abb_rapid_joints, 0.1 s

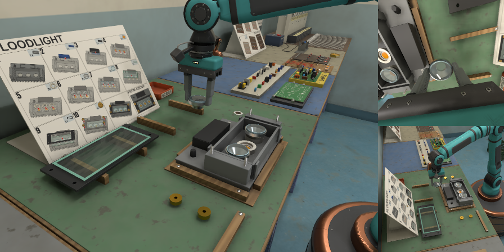R joints -39 9 95 0 76 111, 588 430 109, 0 0 -100, 95 31 0, 55. Camera 86 911 388, 66 -59 -47, -65 -76 4
MoveAbsJ [-39.2,8.6,95.0,-0.2,76.3,111.3], vmax, fine, tool0;
g_MoveTo 55.4;

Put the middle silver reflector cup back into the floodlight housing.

MoveAbsJ [-43.4,3.2,99.1,0.0,77.8,115.4], vmax, fine, tool0;
g_MoveTo 50.5;
